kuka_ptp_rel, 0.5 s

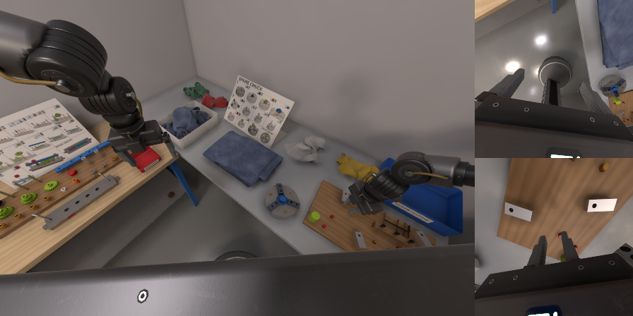R joints 82 75 -121 114 -54 -16 33, 330 -487 105, 0 1 -100, -100 -2 0, 29. L joints 129 32 -126 128 -60 18 -167, 431 238 369, 0 0 -100, 22 -97 0, 110. Torso joints 923. Base. Camera 124 -4 760, 60 -3 -80, -6 -100 0

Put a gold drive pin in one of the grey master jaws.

R: PTP_REL {A1 -6.10, A2 13.20, A3 -1.99, A4 -2.59, A5 9.34, A6 1.05, A7 -17.42}
L: PTP_REL {A1 -0.04, A2 0.01, A3 -0.03, A4 -0.09, A5 0.00, A6 0.01, A7 -0.10}
